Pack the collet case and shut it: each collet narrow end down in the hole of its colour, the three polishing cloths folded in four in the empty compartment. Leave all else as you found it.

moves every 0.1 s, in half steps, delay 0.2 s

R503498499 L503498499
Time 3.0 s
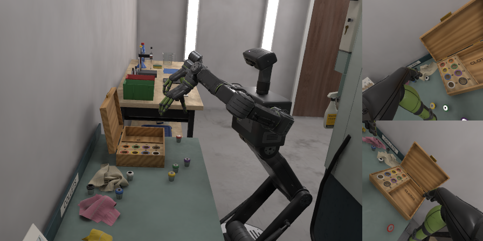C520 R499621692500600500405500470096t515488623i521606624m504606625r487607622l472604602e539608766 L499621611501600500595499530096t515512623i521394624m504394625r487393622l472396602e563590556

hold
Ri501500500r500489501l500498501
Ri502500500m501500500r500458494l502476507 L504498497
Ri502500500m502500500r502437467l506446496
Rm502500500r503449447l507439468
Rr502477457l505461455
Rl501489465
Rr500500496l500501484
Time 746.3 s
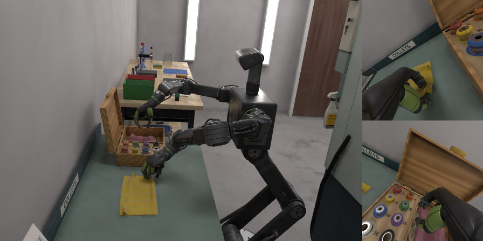C520 R460656650501598479400500497029t515525624i524569625m506568625r490540566l479539559e513620732 L479691583492600501593507536032t515477624i524430625m506429625r490459566l479461559e540611531

hold
hold
hold
L498502499t500496500i500503500m500505500
L496502498
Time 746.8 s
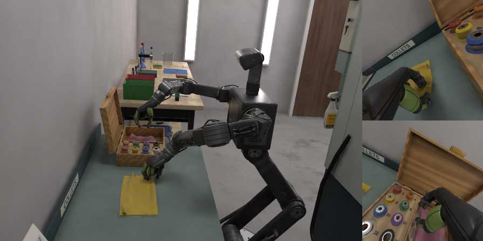C520 R460656650501598479400500497029t515525624i524569625m506568625r490540566l479539559e513620732 L480692583492600501593507536032t515477624i524430625m506429625r490459566l479461559e540612531

L495502497i500504500m500505500
L495502497t500496500i500504500m500505500
L495502497501500498500t500496500m500505500
L495502497502500496500t500496500i500504500m500505500
L494502494t500495500i500504500m500505500
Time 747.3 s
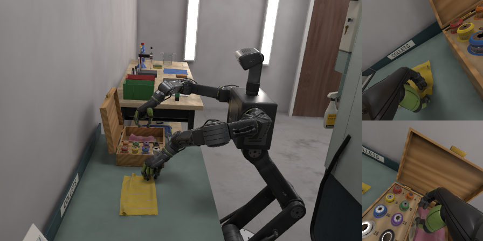C520 R460656650501598479400500497029t515525624i524569625m506568625r490540566l479539559e513621732 L478692583493600501593507536023t515474624i524435625m506436625r490459566l479461559e540612531

L496502495t500495500i500504500m500505500
L497502496t500495500i500504500m500505500
Lt500495500i500504500m500505500
L500502500t500494500i500504500m500505500
Lt500494500i500504500m500505500
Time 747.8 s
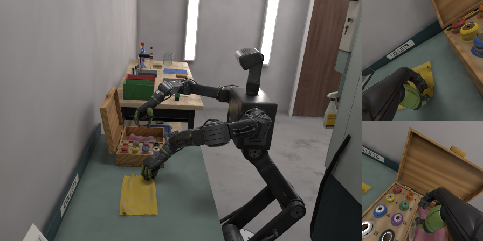C520 R460656650501598479400500497029t515525624i524569625m506568625r490540566l479539559e513621732 L476692582494600502593505536009t515468625i524442625m506445625r490459566l479461559e540611531

Lt500494499i500504500m500505500
Lt500493499i500504500m500505500
L501496498t500493499i500505500m500504500
L503490499i500505500
L503480499t500498499i500506499m500501499e504484502
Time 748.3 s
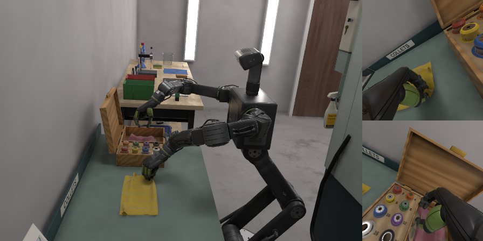C520 R460656650501598479400500497029t515525624i524569625m506568625r490540566l479539559e513621732 L476692582494600502593505536000t515464625i524447626m507451626r490459566l479461559e540611531

L500476500t501490497i499504498m499505497
L501482503t502477492i497509496m498511494r500500497l500500498
Lt504466485i495513494m498516491l501500497
Lt504464483i495516493m499518490r500500497
Li496518492r500500497l501499497
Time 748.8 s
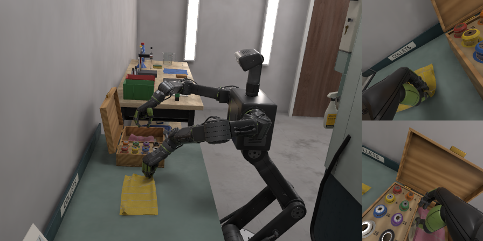C520 R460656650501598479400500497029t515525624i524569625m506568625r490540566l479539559e513621732 L476688582494600502593505536000t515461625i523448626m504452626r490459564l479461558e541609531

Lr500500497
Lr500500497l500500498
Lr500500497l500500498
Ll500500498
Lr500499497l500499498
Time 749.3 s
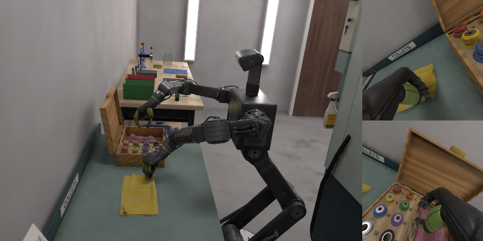C520 R460656650501598479400500497029t515525624i524569625m506568625r490540566l479539559e513621732 L476688582494600502593505536000t514460625i521448626m506453626r490460560l479460554e541609531

L505500503l500499498
L509504505
L511508506r499499499l500499499
L511510506r499499499
L509508505
L507506504r500499499
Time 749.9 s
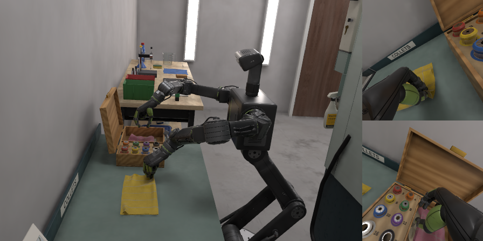C520 R460656650501598479400500497029t515525624i524569625m506568625r490540566l479539559e513621732 L477690583494600502593505536000t514460625i520448626m506453626r490458557l478459551e540610531

L505502503
L504500502
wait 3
Lt504472487i500514493m499511492r500500501l500500501
Lt502492495i502498498m501494498r500501502l501502503
Lt500513499i502484499m501480499r500501505l501503505
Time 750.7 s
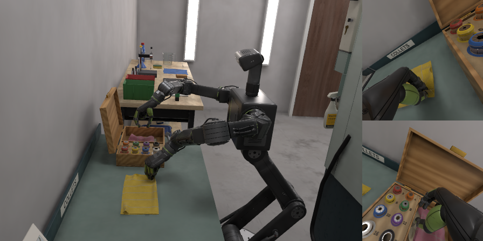C520 R460656650501598479400500497029t515525624i524569625m506568625r490540566l479539559e513621732 L478691583494600502593505536000t514460625i521448626m506453626r490457556l478458551e540610531

Lt499519500i500484500m500483500r500502508l500501504
Lt499521501i500483500m499481500l500501503
Lt500510500i500492500m499491500r500501505
Lt500502500i499497500m500496500l500500502
Ll501500502
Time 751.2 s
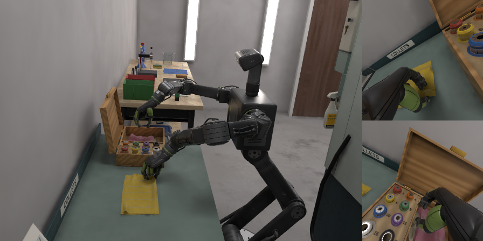C520 R460656650501598479400500497029t515525624i524569625m506568625r490540566l479539559e513621732 L478691583494600502593505536033t515477624i524429625m506430625r490460565l478461556e540610531

Li500501500
Ll501500502
L502494501
L502492501l500500501
L503488504501496498500
L503482504501492498500
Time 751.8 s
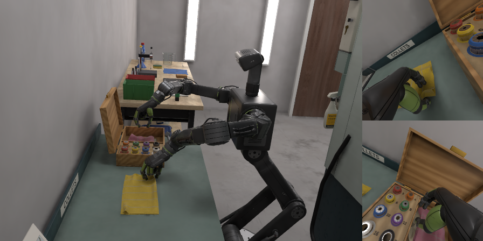C520 R460656650501598479400500497029t515525624i524569625m506568625r490540566l479539559e513621732 L478691583494600502593505536034t515478624i524429625m506428625r490460566l479461560e540610531

L502478505500486500500
L503478506500478500500
L503480506500472500500
L503484506500466500500
L503488506499464497500
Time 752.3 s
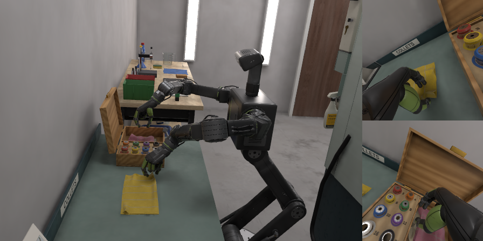C520 R460656650501598479400500497029t515525624i524569625m506568625r490540566l479539559e513621732 L479686584494600501586504551034t515478624i524429625m506428625r490460566l479461560e538608534

L503492506497464496500
L503494506496464498500
L504498505498462499500
L504498505501462498500
L504498502499464497500
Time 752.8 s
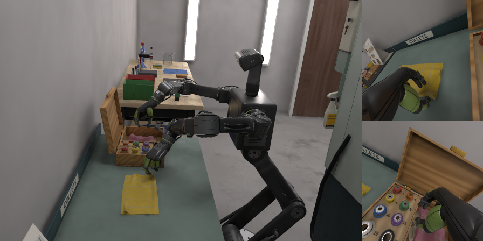C520 R460656650501598479400500497029t515525624i524569625m506568625r490540566l479539559e513621732 L479684586496600498567504574034t515478624i524429625m506428625r490460566l479461560e532607541

L504498502499464497500
L503500504501464498500
L504502502501466498500
L502500501500470500500e486502522
L502498501500482500500
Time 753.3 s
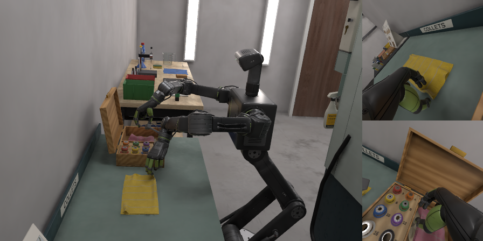C520 R460656650501598479400500497029t515525624i524569625m506568625r490540566l479539559e513621732 L480685586499600498534503594034t515478624i524429625m506428625r490460566l479461560e525610550

L502498501500494500500
hold
hold
L509498505499490502500
L518500510497480501500
L520504513498478499500
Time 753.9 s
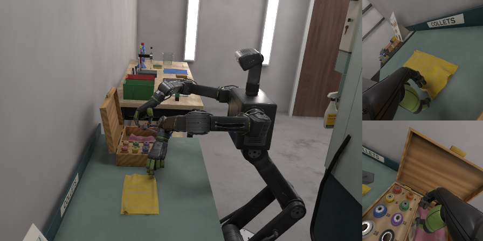C520 R460656650501598479400500497029t515525624i524569625m506568625r490540566l479539559e513621732 L480685586499600497526503596034t515478624i524429625m506428625r490460566l479461560e524610552

L521506511500478500500e490502518
L519508508500482500500e493492517
L514510503500488500500e494492515
L508514502
L502514501
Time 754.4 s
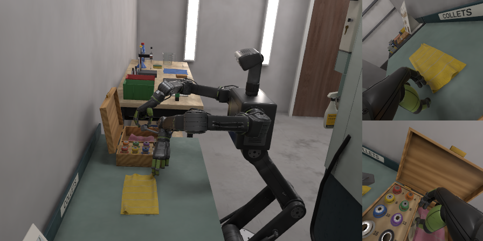C520 R460656650501598479400500497029t515525624i524569625m506568625r490540566l479539559e513621732 L485687589500600496507504600034t515478624i524429625m506428625r490460566l479461560e522610556

L496510500
L489504499
L488502498
L488502498
L487504500
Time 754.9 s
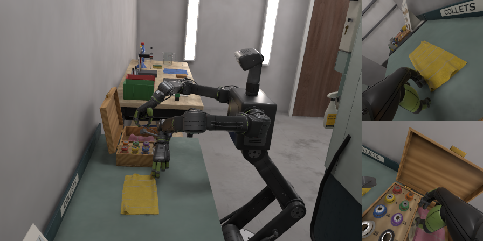C520 R460656650501598479400500497029t515525624i524569625m506568625r490540566l479539559e513621732 L483690589500600496505504600034t515478624i524429625m506428625r490460566l479461560e521611558

L488504501
L491504500
L496504500
L498504499
hold
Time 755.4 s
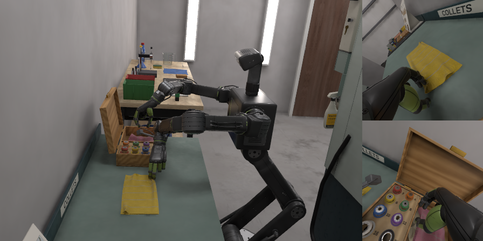C520 R460656650501598479400500497029t515525624i524569625m506568625r490540566l479539559e513621732 L480692589500600496505504600034t515478624i524429625m506428625r490460566l479461560e520613559

L503500499
hold
Lt500496500i500504500m500505500
L501500498500494500500
L500500496500488500500t500496500i500504500m500505500
L501502494502486501500t500496500i500504500m500505500
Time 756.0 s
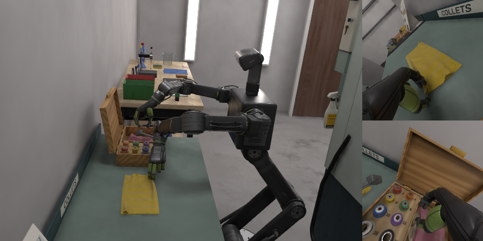C520 R460656650501598479400500497029t515525624i524569625m506568625r490540566l479539559e513621732 L480692589500600496504504600029t515475624i524431625m506432625r490460566l479461560e520613559

L501502494503488499500i500504500m500505500
L502502492503492499500t500496500i500504500m500505500
L502502492t500496500i500504500m500505500
L503502490t500496500m500505500
L503502490t500496500i500503501m500505500
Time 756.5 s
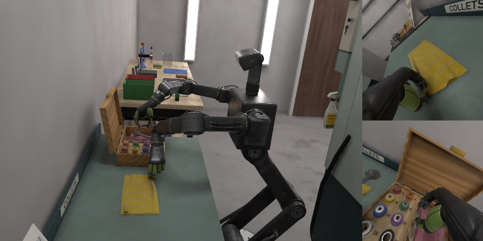C520 R460656650501598479400500497029t515525624i524569625m506568625r490540566l479539559e513621732 L479692587500600497495503600017t515471624i524438625m506439625r490460566l479461560e520614559

L504502493t500496500i500502501m500505500
L503502495t500495500i500503501m500505500
L503502495t500495500i500504500m500505500
Lt500494500i500504500m500505500
Lt500494500i500505500m500506500
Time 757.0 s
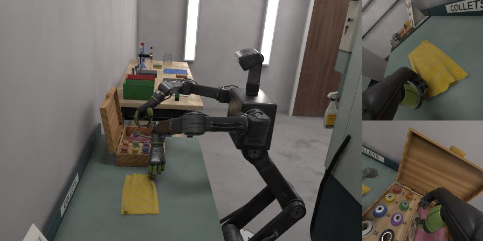C520 R460656650501598479400500497029t515525624i524569625m506568625r490540566l479539559e513621732 L479692585500600497495503600005t515466625i524444625m506447626r490460566l479461560e521613557

Lt500494500m500505500
L502496501t500494500i500505500
L502490501t500492499i500506499
L503480499t500491499
L503474499t501490496i498505498m499505497r500500499
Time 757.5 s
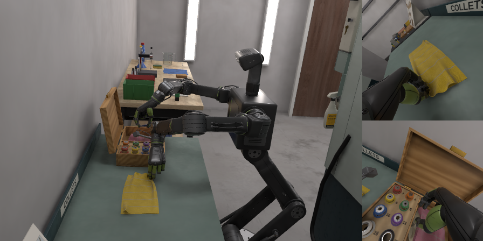C520 R460656650501598479400500497029t515525624i524569625m506568625r490540566l479539559e513621732 L479691585500600497495503600000t515461626i524449626m507452626r490460566l479461560e521613557

L503480499t502477491i496510496m498511494r500500497l500499498
Lt504464484i494517492m497516490l501500497
Lt504462482i494518491m497516489r500500497l501500497
Lr500500497l501499497
Lr500500497l501500498
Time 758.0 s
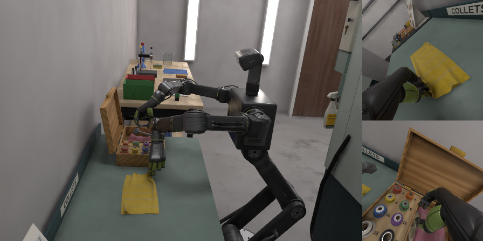C520 R460656650501598479400500497029t515525624i524569625m506568625r490540566l479539559e513621732 L479688585500600498495502600000t516455625i524452625m507452626r490460563l479461557e521611556

Lr500500497l500500498
Li494515493r500500497l500500498
Lm498516490l500500498
Lr500499497l500499498
Ll500499498
hold
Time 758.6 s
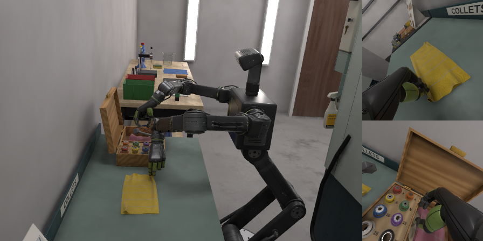C520 R460656650501598479400500497029t515525624i524569625m506568625r490540566l479539559e513621732 L479688585500600498495502600000t515453624i524453625m506453625r490460558l479460553e521611556

Lt500504500i500497501m500497500r499498500l500499500
Lt501504500m500496501r499499504l500501504
Lt501504499i501497501r500500506l501501505
Lt502485494i498509496m499509496r500501504l501501503
Lt503472488i495515493m498515492r500500499l501500500
Lt504466484i494517492m498517490l500500498
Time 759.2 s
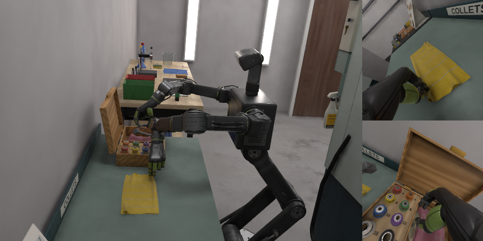C520 R460656650501598479400500497029t515525624i524569625m506568625r490540566l479539559e513621732 L479688585500600498495502600000t515457624i525449626m506450626r490459561l478460555e521611556

Lt503468485i493515493m498516491r500500497l500500498
Li493516492r500499497l500499498
Li494519491l500499498
Lt503470484r500499498l500499498
Lr500499498l500499498
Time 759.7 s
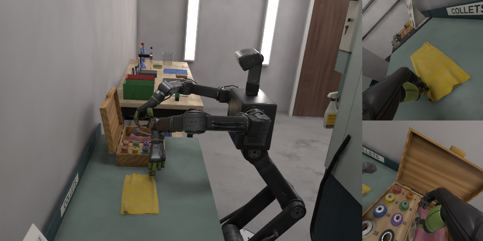C520 R460656650501598479400500497029t515525624i524569625m506568625r490540566l479539559e513621732 L479688585500600498495502600000t516452624i524450626m507453625r490459558l478460553e521611556

hold
Li493517492
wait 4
Lt499503501i499500500m500498500
Lt500506500i499498501m499495501r500501504l501501503
Li500498501r500502506l501502505
Lt503477489i495514494m497513494r500501504l501501503
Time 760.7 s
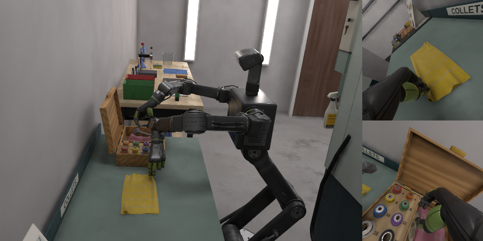C520 R460656650501598479400500497029t515525624i524569625m506568625r490540566l479539559e513621732 L479688585500600498495502600000t516454624i525449626m506451626r490458557l478459552e521611556

Lt504468484i494519491m498517490r500499499l500500499
Lr500500497
Lr500499497
Lt503470485i494520491m497515491r500499497l500499498
hold
